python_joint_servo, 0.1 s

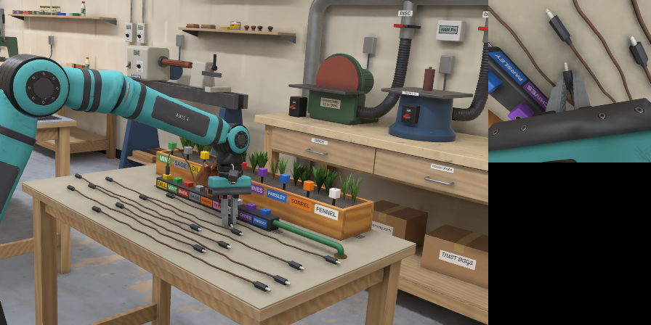R joints 15 19 91 -8 73 -68, 785 -223 15, -8 -11 -99, -82 57 0, 13. Camera -398 -1068 505, 81 55 -22, 57 -82 6
arm.servo_j([0.260, 0.328, 1.597, -0.138, 1.266, -1.184])
arm.gripper.move(0.013)

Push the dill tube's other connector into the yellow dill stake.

arm.servo_j([0.260, 0.315, 1.561, -0.129, 1.311, -1.189])
arm.gripper.move(0.000)
